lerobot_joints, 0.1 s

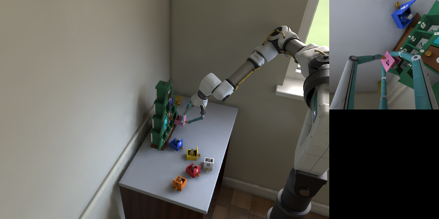R joints 71 68 -111 111 42 -46 66, 549 -370 850, 37 0 -93, 93 1 38, 35, tips 0 -15 198, 25 13 201, -26 14 201. Torso joints 481. Base. Camera 210 758 1912, 29 -71 -64, -93 -37 -1
{"j1.pos": 70.9, "j2.pos": 68.4, "j3.pos": -111.4, "j4.pos": 111.2, "j5.pos": 41.6, "j6.pos": -45.6, "j7.pos": 66.0, "grip.pos": 20, "thumb_x.pos": 0.0, "thumb_y.pos": -14.7, "thumb_z.pos": 198.5, "index_x.pos": 25.5, "index_y.pos": 13.2, "index_z.pos": 200.8, "middle_x.pos": -25.5, "middle_y.pos": 13.5, "middle_z.pos": 201.0, "t1.pos": 480.5, "forward.pos": 0.0, "left.pos": 0.0, "turn_left.pos": 0.0}

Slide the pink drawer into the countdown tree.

{"j1.pos": 71.7, "j2.pos": 66.9, "j3.pos": -111.0, "j4.pos": 109.1, "j5.pos": 44.5, "j6.pos": -45.4, "j7.pos": 64.1, "grip.pos": 12, "thumb_x.pos": 0.0, "thumb_y.pos": -13.4, "thumb_z.pos": 198.1, "index_x.pos": 0.7, "index_y.pos": 9.8, "index_z.pos": 194.6, "middle_x.pos": -0.7, "middle_y.pos": 9.2, "middle_z.pos": 194.7, "t1.pos": 480.5, "forward.pos": 0.0, "left.pos": -0.2, "turn_left.pos": 0.0}
